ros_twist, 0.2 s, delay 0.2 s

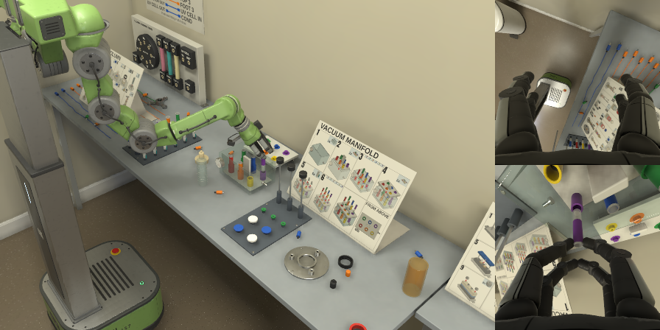R 587 -444 137, 51 -27 -82, 48 88 1, 9, tips 18 -11 146, 18 14 147, -18 6 144, -18 -6 144. L 121 686 284, 0 -1 -100, 95 32 0, 126, tips 18 74 147, 18 -74 147, -18 -74 147, -18 74 147. Base. Camera -469 -1647 1204, 51 64 -58, 78 -63 0

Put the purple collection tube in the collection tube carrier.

right_twist: {linear: {x: 0.001, y: 0.000, z: -0.045}, angular: {x: 0.00, y: 0.00, z: 0.00}}
right_gripper: {position: 0.000}
right_thumb: {thumb_x: 0.000, thumb_y: 0.000, thumb_z: 0.000}
right_index: {index_x: 0.000, index_y: 0.000, index_z: 0.000}
right_middle: {middle_x: 0.000, middle_y: 0.000, middle_z: 0.000}
right_ring: {ring_x: 0.000, ring_y: 0.000, ring_z: 0.000}
left_twist: {linear: {x: 0.000, y: 0.000, z: 0.000}, angular: {x: 0.00, y: 0.00, z: 0.00}}
left_gripper: {position: 0.126}
left_thumb: {thumb_x: 0.000, thumb_y: 0.000, thumb_z: 0.000}
left_index: {index_x: 0.000, index_y: 0.000, index_z: 0.000}
left_middle: {middle_x: 0.000, middle_y: 0.000, middle_z: 0.000}
left_ring: {ring_x: 0.000, ring_y: 0.000, ring_z: 0.000}
cmd_vel: {linear: {x: 0.000, y: 0.000}, angular: {z: 0.00}}
